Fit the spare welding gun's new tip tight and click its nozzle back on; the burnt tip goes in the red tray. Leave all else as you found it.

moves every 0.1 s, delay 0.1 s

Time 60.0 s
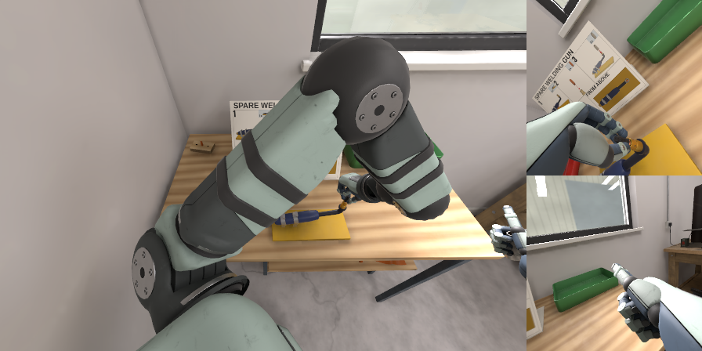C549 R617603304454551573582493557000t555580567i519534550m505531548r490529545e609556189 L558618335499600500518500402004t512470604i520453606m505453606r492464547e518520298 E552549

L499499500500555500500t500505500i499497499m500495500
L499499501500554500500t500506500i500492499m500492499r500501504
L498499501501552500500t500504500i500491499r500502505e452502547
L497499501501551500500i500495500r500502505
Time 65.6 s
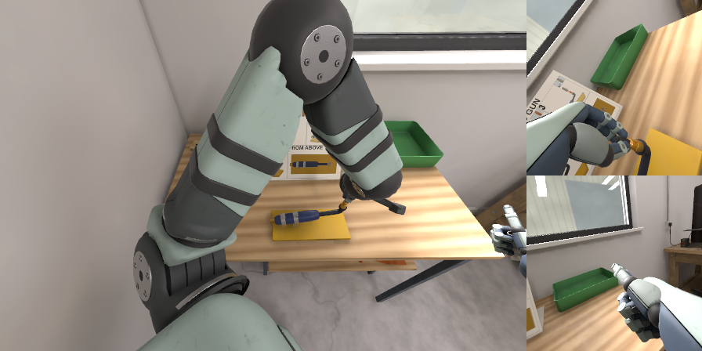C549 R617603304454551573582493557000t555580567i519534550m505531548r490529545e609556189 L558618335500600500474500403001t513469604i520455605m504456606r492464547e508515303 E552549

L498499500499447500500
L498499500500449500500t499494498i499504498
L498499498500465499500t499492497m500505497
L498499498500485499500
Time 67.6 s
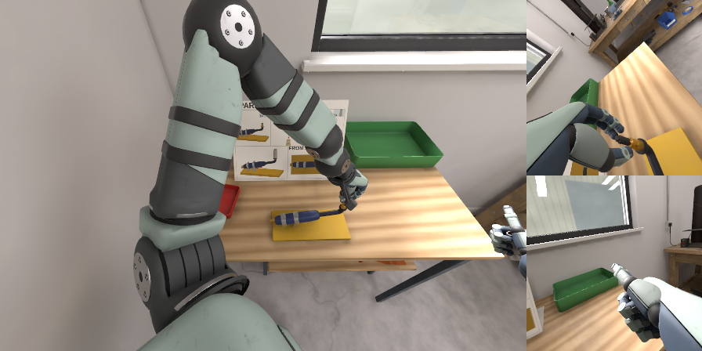C549 R617603304454551573582493557000t555580567i519534550m505531548r490529545e609556189 L559618334500600500405500468019t513476605i520445605m505444605r492466554e488517322 E552549

L499499500501555501500
L499500499501554500500
L500500499500554500500
L499500499500554501500
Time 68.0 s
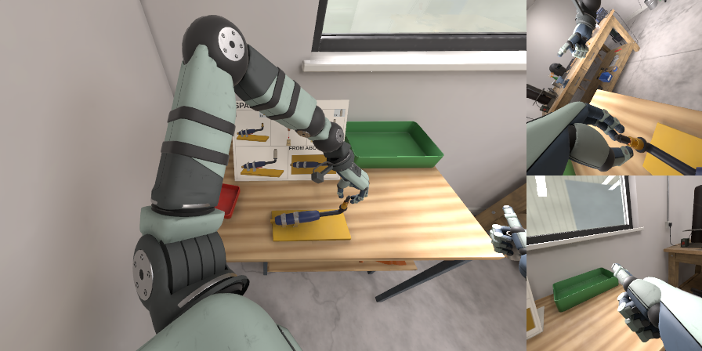C549 R617603304454551573582493557000t555580567i519534550m505531548r490529545e609556189 L559618335500600500411500545018t513476605i520445605m505445605r492466555e483525331 E552549

L499500498501554501500
L499500497501554500500
L499499497500554500500
L498499498500553501500
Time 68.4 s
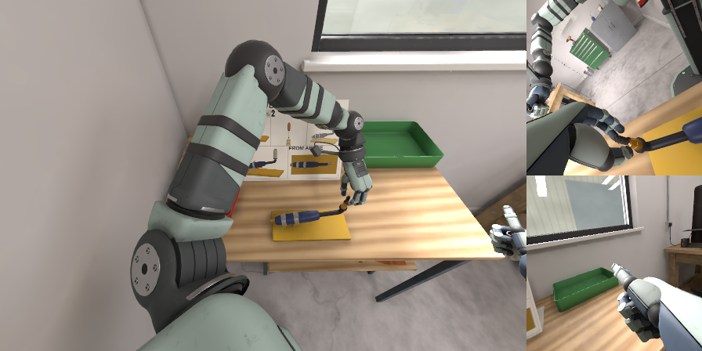C549 R617603304454551573582493557000t555580567i519534550m505531548r490529545e609556189 L559618334501600500479500598018t513476605i520445605m505445605r492466555e500534331 E552549

L498500498501553501500
L498500498501554501500
L498499498501554501500
L499499498501553501500
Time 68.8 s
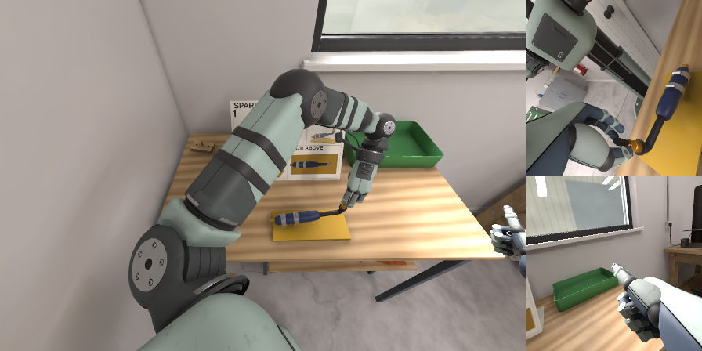C549 R617603304454551573582493557000t555580567i519534550m505531548r490529545e609556189 L559618335500600500555500584018t513476605i520445605m505445605r492466555e516541324 E552549

L499499498501553501500e532507469
L498499498500538501500
L498498499500517500500
L498500500
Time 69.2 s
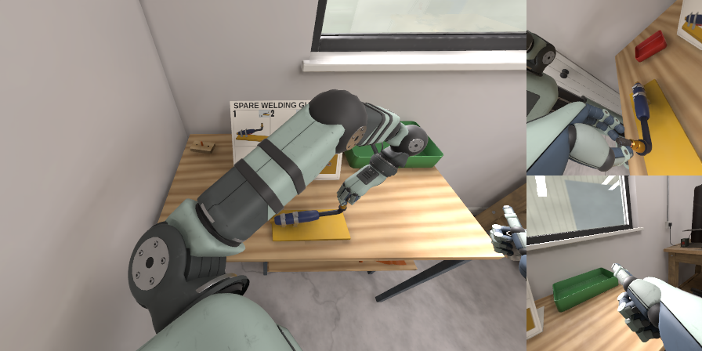C549 R617603304454551573582493557000t555580567i519534550m505531548r490529545e609556189 L558618334499600500590501544018t513476605i520445605m505445605r492466555e525542316 E552549

hold
hold
hold
L498499499500499500500t500497500i500503500m500502500
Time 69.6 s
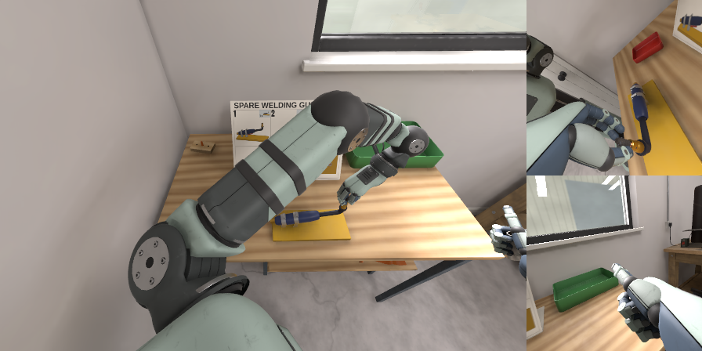C549 R617603304454551573582493557000t555580567i519534550m505531548r490529545e609556189 L559618334500600500590500543018t513476605i520445605m505445605r492466555e526542315 E552549

L498499499500498500500t500494500i500505500m500505500
L498499500500497500500i500505500
L498500500500497500500t500494500i500506500m500505500
L498500500500496500500t500499500i500506500m500505500
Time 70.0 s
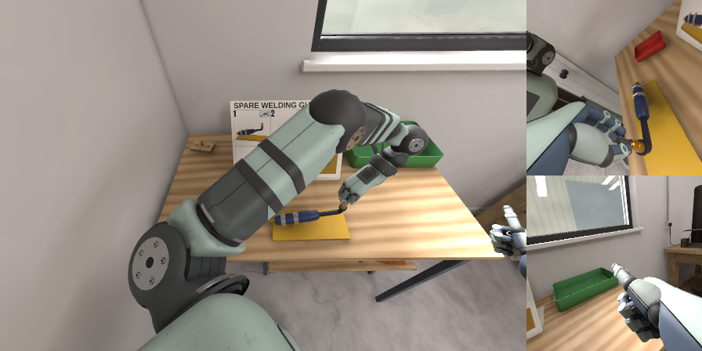C549 R617603304454551573582493557000t555580567i519534550m505531548r490529545e609556189 L559618335500600500589500546010t513472605i520450606m505450605r492466555e525542316 E552549

L498500500500495500500t500500499i500506500m500505500
L497500499500492500500i500506500m500505500
L498500499500486499500t500497499i500503499m500501499
L498500500500470499500t501491498i499502499m500501499
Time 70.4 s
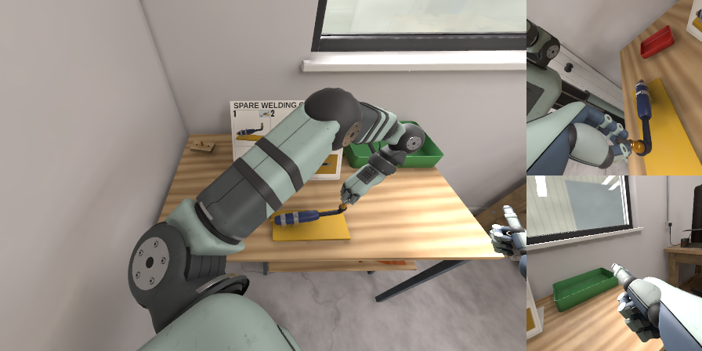C549 R617603304454551573582493557000t555580567i519534550m505531548r490529545e609556189 L559618334499600500584500555004t512473605i521456606m505455606r492466555e524542317 E552549

L498499501500455499500t502486496i498503498m500502498r500500498
L497499501499449499500t502491498i499502499m500502499
L497499500499448499500t503491498i499503499r500500497
L497499500499447500500i499504499m500504498
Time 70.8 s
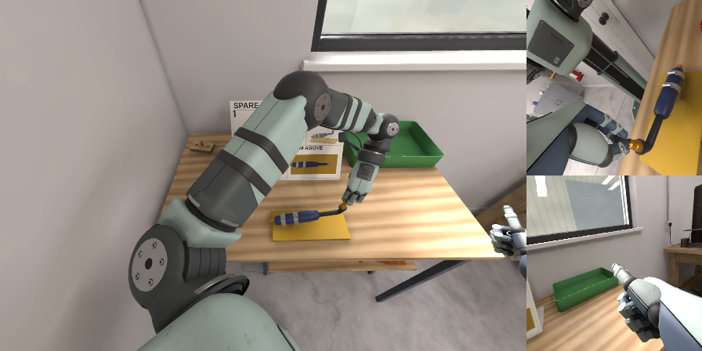C549 R617603304454551573582493557000t555580567i519534550m505531548r490529545e609556189 L559618334500600500535500594002t511470604i520456605m505454605r492466553e514540326 E552549

L497499500499447500500t503490497i499505498m499505497r500500498
L497499500500447499500t504489497m499506497r500500498
L497499500500447499500i499505498m499507497r500500498e460484508
L498499500499447499500t504489496i498506497r500500498
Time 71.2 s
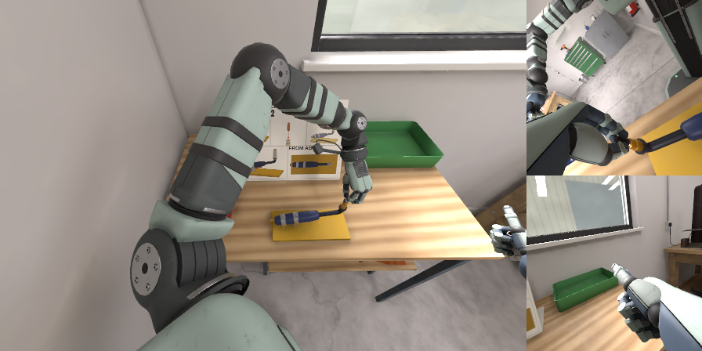C549 R617603304454551573582493557000t555580567i519534550m505531548r490529545e609556189 L559618334500600500460500591001t511468604i520456605m505454605r492466551e498533332 E552549

L498499500499447500500r500500498
L498498500500447500500
L498498500500447499500t502490497i498507498m501505498r500499498
L499498500500447499500
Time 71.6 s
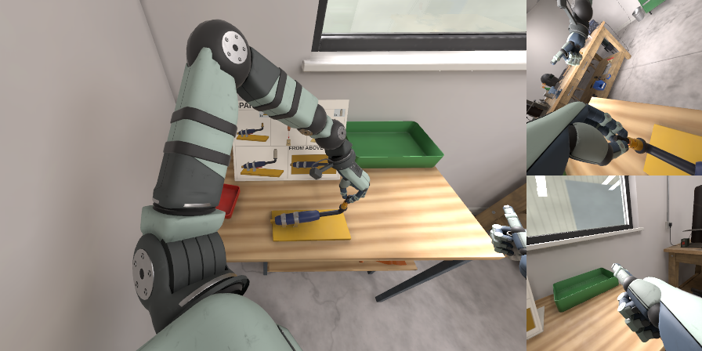C549 R617603304454551573582493557000t555580567i519534550m505531548r490529545e609556189 L559618334500600500404500528000t511467604i521454606m505455605r492466548e482525331 E552549

L499498499500448499500
L499498499500449499500t502489496r500499499
L500498499499449499500
L500498499499449499500
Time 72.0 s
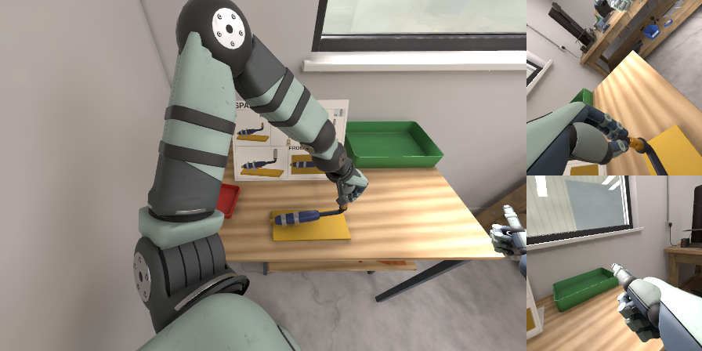C549 R617603304454551573582493557000t555580567i519534550m505531548r490529545e609556189 L559618334500600500407500463000t512467604i521454606m506455605r492465547e485519325 E552549

L500498499499450499500
L500498499499449500500
L500499500499448499500
L500499500500447499500
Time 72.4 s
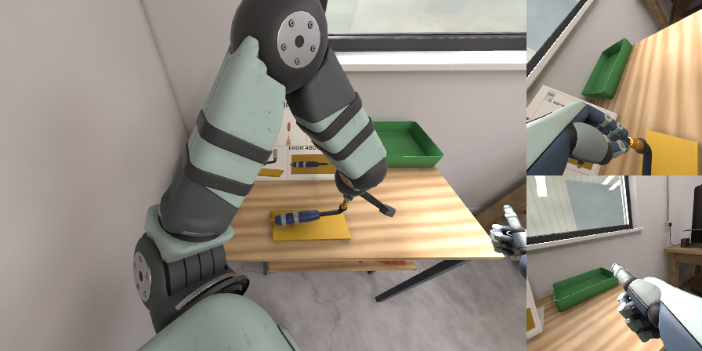C549 R617603304454551573582493557000t555580567i519534550m505531548r490529545e609556189 L558618334499600500456499410000t511467604i521454606m506455605r492464547e503514308 E552549

L499499500499446499500
L499499500499447499500
L498499501499449499500
L498499500499464500500
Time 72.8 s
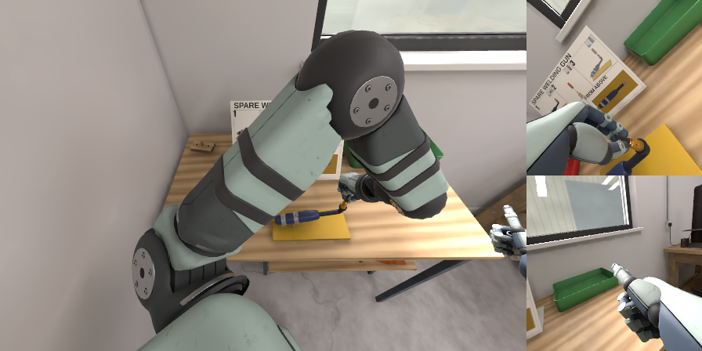C549 R617603305454551573582493557000t555580567i519534550m505531548r490529545e609556189 L559618335500600501539501408000t511467604i521455606m505455605r492464547e521523297 E552549

L498499500499484500500
Lt502490497r500499500
Lt502492498i498507498m500503499
hold
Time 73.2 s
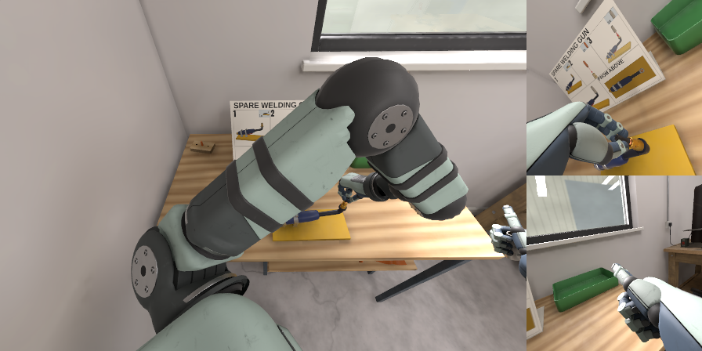C549 R617603304454551573582493557000t555580567i519534550m505531548r490529545e609556189 L559617334500600500552500414000t511467604i521454606m505455605r492464546e524526296 E552549

hold
L497499500500504500500t502492497i498506497r500500501
L497499500500510500500t501498498i499501498m500498499r500502503
L497499500500527500500t501505500i500493500m500493500r500503506
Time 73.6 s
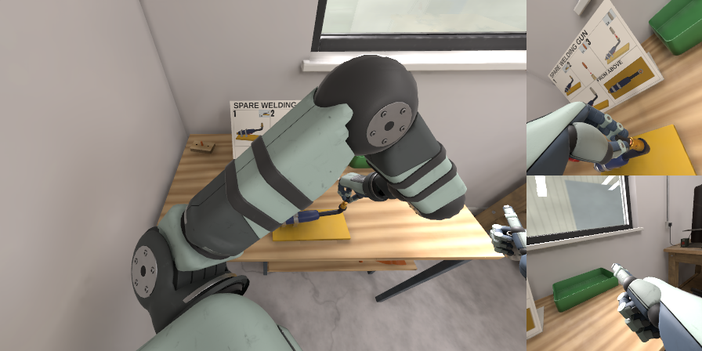C549 R617603304454551573582493557000t555580567i519534550m505531548r490529545e609556189 L558617334500600500548500412000t512468605i521454606m506456605r492464547e523525297 E552549

L498499501500544500500t501508500i500491500m500490500r500501505
L498498501501552500500t500508501i499492500m500491501r500501505e469480516
L498499500501553500500t500505500i499496499r500500504
L499500500500554500500t500502500m500499500
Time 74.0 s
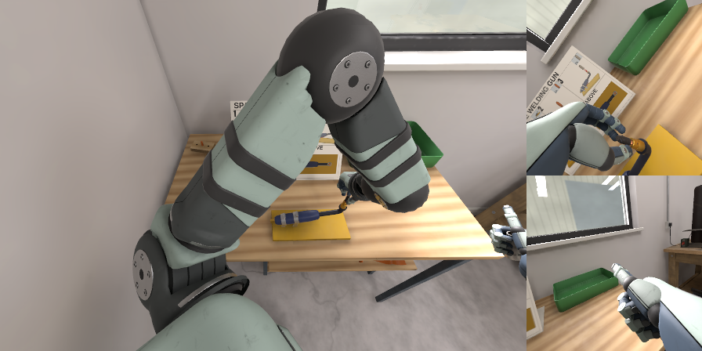C549 R617603305454551573582493557000t555580567i519534550m505531548r490529545e609556189 L558617335499600500487500401017t513475605i521446606m505446605r492466554e514518300 E552549

L499500501500553500500
L498499501501552500500
L498499501501551500500
L498499501501552500500
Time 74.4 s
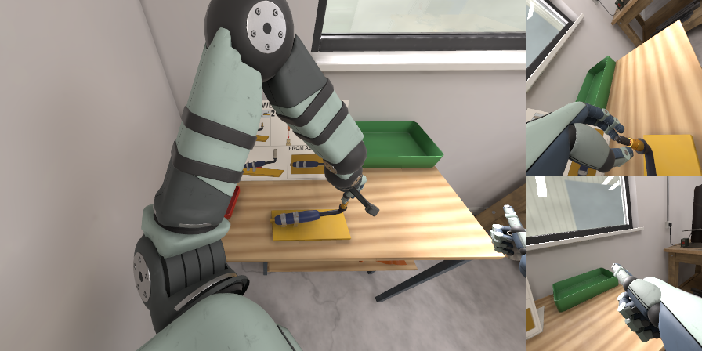C549 R617603304454551573582493557000t555580567i519534550m505531548r490529545e609556189 L558617334499600500421499438019t513476605i520445605m505445605r492466556e496514314 E552549

L498499501501554500500
L499500501501554500500
L500500500501554500500
L500500499501555501500
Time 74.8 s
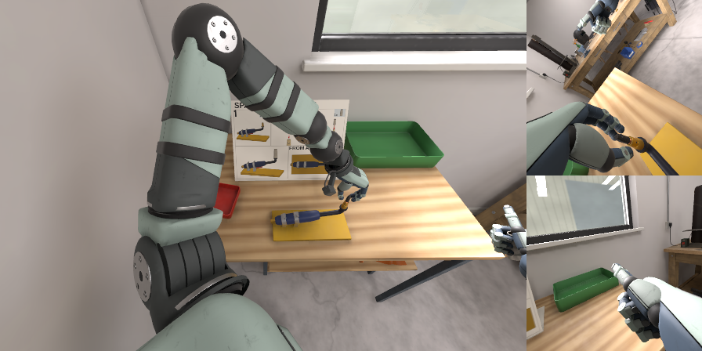C549 R617602304454551573582493557000t555580567i519534550m505531548r490529545e610556189 L559617334500600500401500511019t513476605i520445605m505445605r492466556e482522328 E552549

L499500499501554501500
L499500499501554500500
L499499498500554500500
L499499498500554501500
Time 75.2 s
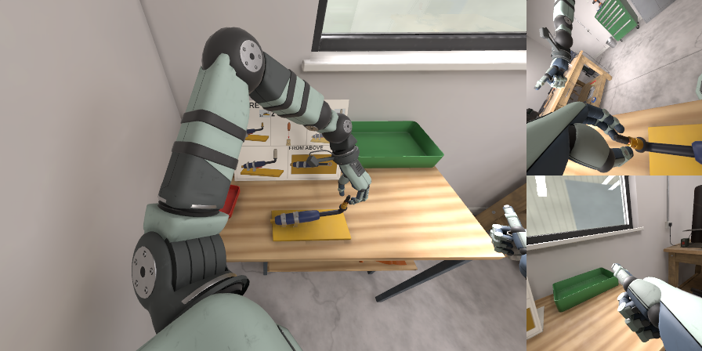C549 R617603304454551573582493557000t555580567i519534550m505531548r490529545e609556189 L559617335501600500438500578019t513476605i520445605m505445605r492466556e489528332 E552549

L498500498501554501500
L499500497501554501500
L499499497500554501500
L498499498500554501500
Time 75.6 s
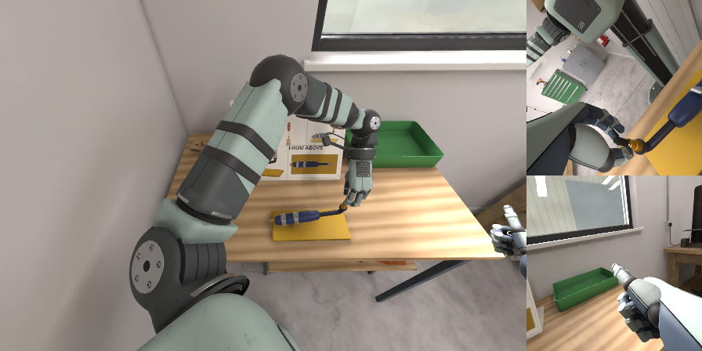C549 R617603304454551573582493557000t555580567i519534550m505531548r490529545e609556189 L559617334500600500513500599019t513476605i520445605m505445605r492466556e505536330 E552549

L498500499501553501500
L498500498501553501500e535508471
L499499498501551500500
L499498498500534500500
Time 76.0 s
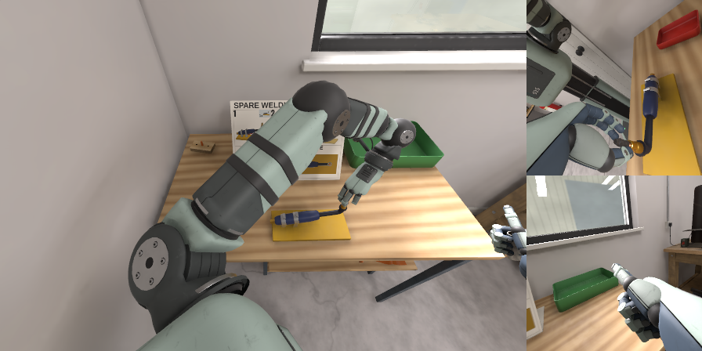C549 R617603304454551573582493557000t555580567i519534550m505531548r490529545e609556189 L558618334500600500579500561019t513476605i520445605m505445605r492466556e520542320 E552549

L498499499500513500500
hold
hold
hold
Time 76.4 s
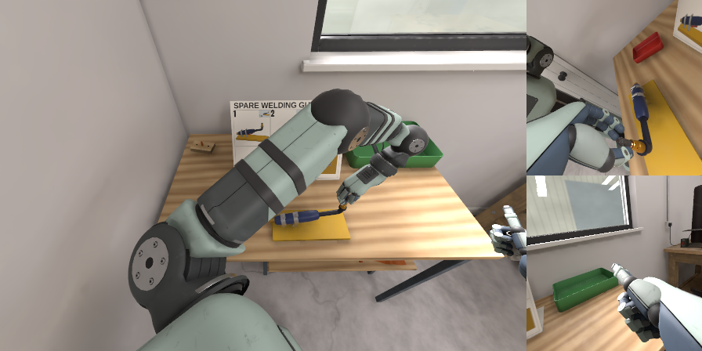C549 R617603304454551573582493557000t555580567i519534550m505531548r490529545e609556189 L559617335500600500590500544019t513476605i520445605m505445605r492466556e525541314 E552549

hold
L499499498500499500500t500496500i500502500m500503500
L499499499500498500500t500494500i500504500m500505500
L498500500500498500500m500505500
